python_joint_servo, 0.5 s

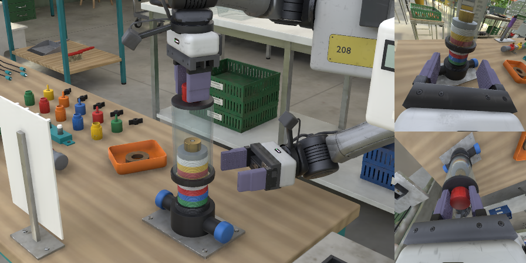R joints 104 26 -92 68 100 -98 -103, 639 -179 279, 0 0 -100, -57 -82 0, 35. L joints 90 7 -126 96 -32 -58 -46, 574 -123 108, 75 -66 0, -66 -75 0, 74. Torso joints 283. Base. Camera 1366 242 582, -79 -45 -41, -49 87 0
right.servo_j([1.807, 0.458, -1.608, 1.187, 1.741, -1.713, -1.798])
right.gripper.move(0.035)
left.servo_j([1.566, 0.120, -2.200, 1.668, -0.553, -1.008, -0.802])
left.gripper.move(0.074)
torso.move(0.283)
base.move(0.000, 0.000, 0.000)

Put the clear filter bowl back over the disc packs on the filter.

right.servo_j([1.740, 0.479, -1.629, 1.235, 1.704, -1.642, -1.779])
right.gripper.move(0.000)
